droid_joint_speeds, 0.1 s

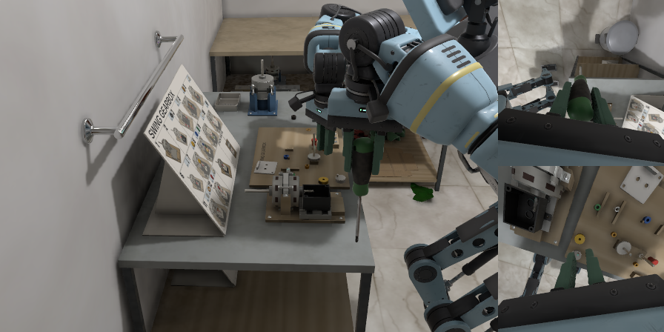R joints 138 25 -95 112 -79 86 54, 443 -61 111, 1 0 -100, 52 -85 0, 17. L joints 159 62 -90 104 115 -115 123, 437 347 301, -1 0 -100, 96 -26 -1, 33. Torso joints 289. Base. Camera 596 1053 721, 3 -86 -51, -100 -2 -3

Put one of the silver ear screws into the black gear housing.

[0.00, 0.69, 0.03, 0.59, -0.06, 0.06, -1.11, 0.84, 0.00, 0.00, 0.00, 0.00, 0.00, 0.00, 0.00, 1.00, 0.000, 0.000, 0.000, 0.00]
